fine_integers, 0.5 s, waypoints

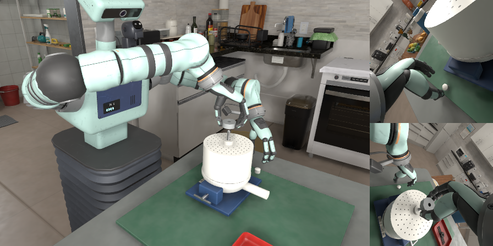R 524 28 216, 0 0 -100, 87 50 0, 29, tips 13 16 104, 20 58 105, 6 57 105. L 557 161 74, 0 0 -100, -93 37 0, 45, tips 13 -11 105, 20 -68 106, 5 -69 105. Base. Camera 848 -534 491, -59 70 -40, 76 65 0
52419,2763,21584,-15672,-27204,-54,2852,1310,1635,10447,1975,5792,10503,552,5702,10467,55724,16074,7393,17574,-26033,28,4505,1306,-1070,10455,1984,-6804,10556,527,-6866,10515,0,0,0

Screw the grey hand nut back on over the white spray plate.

52439,2584,21574,-15675,-27205,-52,1401,1395,2846,10244,1886,5146,10346,538,5135,10281,55805,15941,7340,17574,-26032,21,4499,1315,-1045,10455,1981,-6822,10557,520,-6821,10511,5,-6,-1
